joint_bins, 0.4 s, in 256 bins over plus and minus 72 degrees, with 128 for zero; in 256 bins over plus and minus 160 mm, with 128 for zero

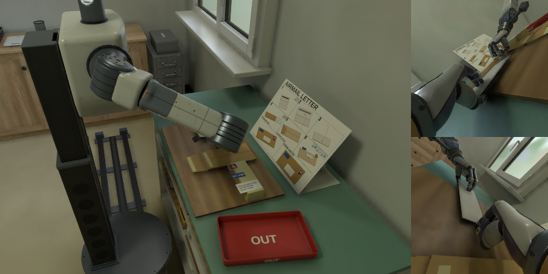R joints 66 30 -119 89 57 11 7, 463 26 22, 11 41 -91, 23 88 42, 0, tips 21 44 80, 17 47 124, 6 44 75, -10 40 66, -22 39 60. L joints -7 57 -40 99 11 22 26, 417 210 28, 45 -46 -77, -54 54 -64, 29, tips 15 -25 124, 23 -70 125, 6 -68 125, -10 -41 63, -22 -40 57. Torso joints 792. Base. Camera 58 -1005 854, 27 76 -60, 95 -32 2

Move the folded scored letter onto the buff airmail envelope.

128 128 128 128 128 128 128 0 128 128 128 128 129 128 128 128 128 128 128 128 128 128 128 123 128 134 130 130 134 125 2 129 114 124 127 136 127 128 136 126 128 128 126 129 127 126 128 128 128 128
